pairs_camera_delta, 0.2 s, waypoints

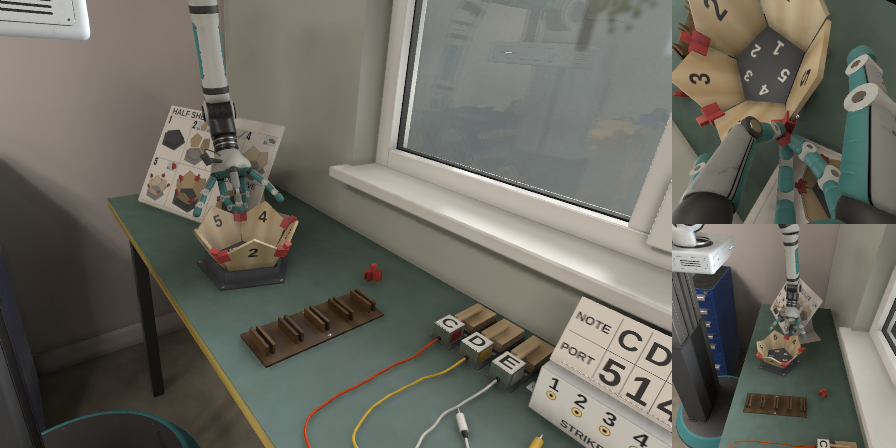R -243 -37 1030, 21 98 -4, -30 10 95, 7, tips 0 -11 146, 100 -33 139, 4 11 145, -5 11 145, -101 -33 139. Base. Camera 486, 7 -91 -40

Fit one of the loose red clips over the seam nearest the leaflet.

position x=+4 y=+8 z=-3 rotation rx=-0.1 ry=+0.2 rz=+1.5 grip=-7 thumb thumb_x=+0 thumb_y=+8 thumb_z=-4 index index_x=+6 index_y=-2 index_z=-5 middle middle_x=+0 middle_y=-5 middle_z=-2 ring ring_x=+0 ring_y=-5 ring_z=-2 little little_x=-4 little_y=-2 little_z=-3 | base forward=+0 left=+0 turn_left=+0.0
